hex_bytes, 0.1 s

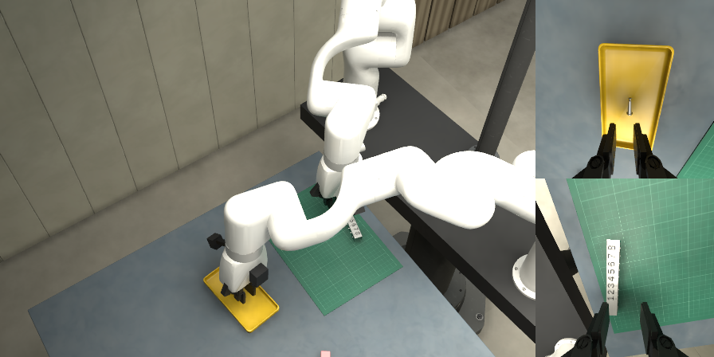R 109 1374 884, 0 100 0, -93 0 -36, 40. L -104 1388 658, -5 99 -14, 72 14 68, 22. Camera 1451, -3 83 56, 100 4 0

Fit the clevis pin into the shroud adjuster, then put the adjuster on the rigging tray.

7C27D58377FB80483F8E4801800800800800800C15
